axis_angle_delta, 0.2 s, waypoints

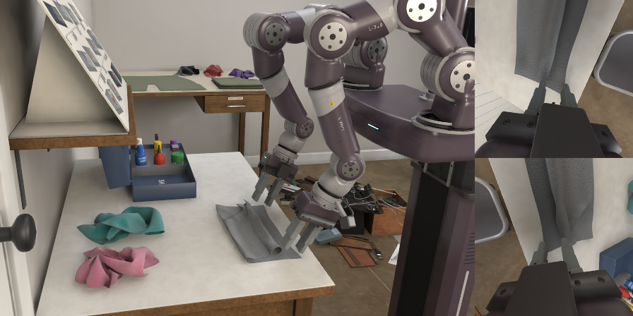R 343 -126 32, 44 10 -89, 90 1 44, 31. L 338 116 31, 43 -11 -90, -90 -9 -42, 32. Base. Camera 694 976 574, -23 -91 -35, -97 23 3

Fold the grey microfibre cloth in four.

right position: -0.5 -0.4 3.4; rotation: -0.24 0.97 0.00 9.3; gripper: 3.7
left position: -0.5 0.5 3.4; rotation: 0.26 0.97 0.00 8.8; gripper: 3.7
base: 0.0 0.0 0.0
